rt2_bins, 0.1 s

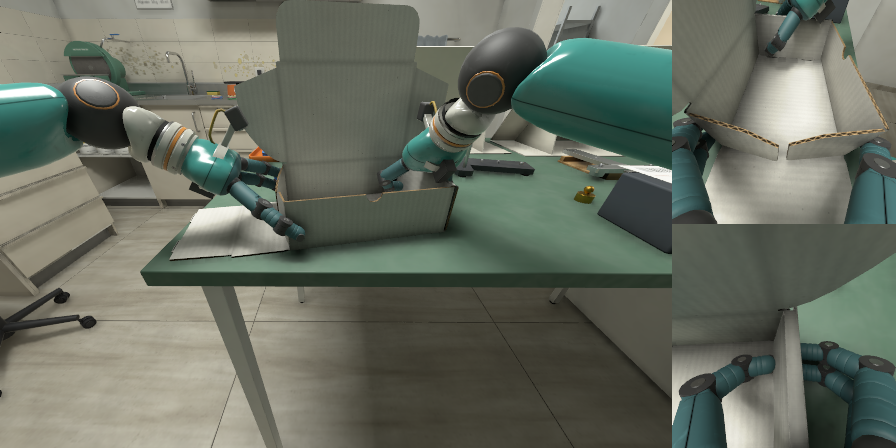R 621 -128 19, 61 14 -78, 20 -98 -2, 18, tips 0 -17 127, 12 18 129, -12 18 129. L 532 68 33, 19 -80 -56, -97 -24 0, 126, tips 0 85 139, 12 -84 140, -12 -82 141. Base. Head 0 32. Camera 198 0 202, 85 0 -52, 0 -100 0

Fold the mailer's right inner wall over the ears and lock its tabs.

0 128 128 128 133 129 128 252 128 129 129 128 127 128 128 127 128 128 128 128 128 128 128 0 128 129 127 128 128 128 128 127 128 128 128 128 128 128
